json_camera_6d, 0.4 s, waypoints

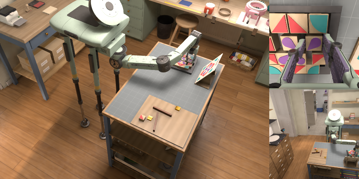R 455 -241 2105, -2 66 75, 91 33 -26, 40. Base. Camera 1455, 2 -66 -75
{"arm": {"position": [0.455, -0.241, 2.105], "rotation": [0.419, -0.675, 0.607, 0.908, 0.328, -0.262], "gripper": 0.040}, "base": [0.000, 0.000, 0.000]}

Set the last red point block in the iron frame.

{"arm": {"position": [0.453, -0.246, 2.093], "rotation": [0.419, -0.674, 0.608, 0.908, 0.328, -0.262], "gripper": 0.040}, "base": [0.000, 0.000, 0.000]}
